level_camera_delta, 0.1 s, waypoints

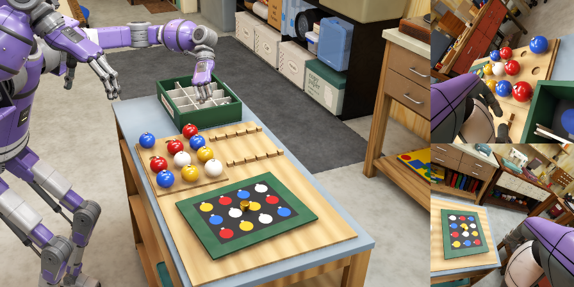R -278 417 905, 0 100 0, 96 0 -29, 96, tips 15 -12 123, 21 106 124, 4 106 125, -13 107 122. L -48 711 1404, 22 97 -9, 28 3 96, 5, tips 18 -33 107, 18 -61 108, 7 -43 74, -10 -40 66. Base. Camera 825, -1 53 85, 100 2 0

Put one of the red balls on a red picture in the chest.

R500500500500500500500 L466501459499499501499t500500500i500500500m500500500r500500499 B500500500
